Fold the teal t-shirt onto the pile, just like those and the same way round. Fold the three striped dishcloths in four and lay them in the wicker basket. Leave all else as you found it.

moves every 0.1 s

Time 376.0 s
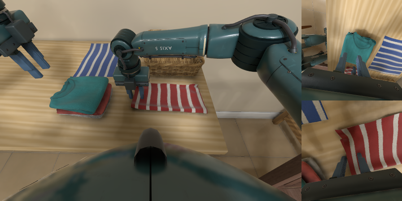C551 R485602339506600500599494490032e551534315 L427560327515599500505499600028e371528273 E500552

R501504500
hold
R501503500
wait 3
R501503500500500499495
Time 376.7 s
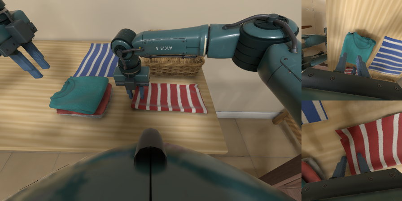C551 R485602339506600499599494490032e552534315 L427561327515599500505499600028e371528273 E500552

R502503500
R504502500500500499492
R505502499
R505502499500500499496
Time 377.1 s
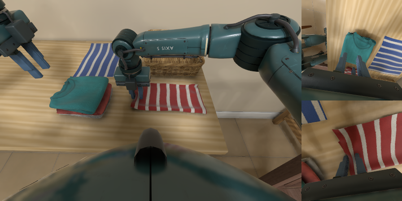C551 R485602338506600500599494490018e552534315 L427561327515599500505499600028e371528273 E500552

R504503500
R504503500500500499495
R504502499
R504503499499500500496
